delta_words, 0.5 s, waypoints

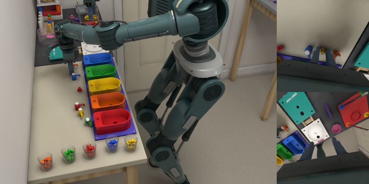R -227 632 1383, 0 100 0, 7 0 100, 60. L -305 781 1125, 0 100 0, -24 0 97, 20. Base. Camera 801, 0 63 78, 100 0 0

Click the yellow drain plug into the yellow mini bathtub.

R right 0 tipaway 0 L right 5 up 28 near 4 tipaway 0 close 20 B500500500
